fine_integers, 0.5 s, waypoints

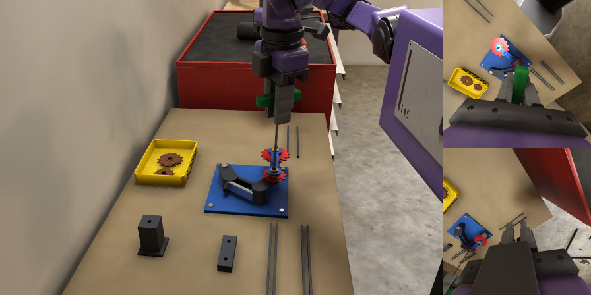R 333 -349 186, 0 0 -100, -61 -79 0, 17. L 366 -49 188, 1 1 -100, -36 93 0, 21. Base. Camera 479 593 506, -2 -86 -51, -100 4 -3
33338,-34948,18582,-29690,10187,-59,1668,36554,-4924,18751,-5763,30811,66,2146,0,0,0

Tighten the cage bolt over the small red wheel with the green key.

33355,-34985,18556,-29696,10188,-48,1668,36586,-4772,18734,14302,27993,18,0,-17,0,-2
